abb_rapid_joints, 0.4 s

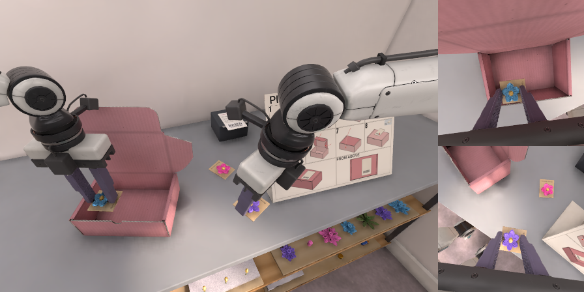R joints 112 35 -105 121 97 -70 40, 398 -79 137, 15 14 -98, 69 -72 0, 41. L joints -49 138 39 106 115 -64 42, 445 257 108, 0 0 -100, -6 -100 0, 41. Torso joints 302. Base. Camera 154 -4 500, 76 -3 -65, -4 -100 0
T_ROB_R: MoveAbsJ [112.2,35.2,-105.4,120.6,96.8,-70.1,39.9], vmax, fine, tool0;
T_ROB_R: g_MoveTo 40.8;
T_ROB_L: MoveAbsJ [-49.2,138.3,38.9,106.5,115.1,-64.0,41.7], vmax, fine, tool0;
T_ROB_L: g_MoveTo 41.2;
Set_torso [301.9];
Set_base [0.0,0.0,0.0];

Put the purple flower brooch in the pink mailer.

T_ROB_R: MoveAbsJ [112.3,28.0,-105.0,116.8,97.1,-69.0,45.5], vmax, fine, tool0;
T_ROB_R: g_MoveTo 38.1;
T_ROB_L: MoveAbsJ [-48.9,138.1,38.7,106.6,115.0,-64.0,41.6], vmax, fine, tool0;
T_ROB_L: g_MoveTo 39.4;
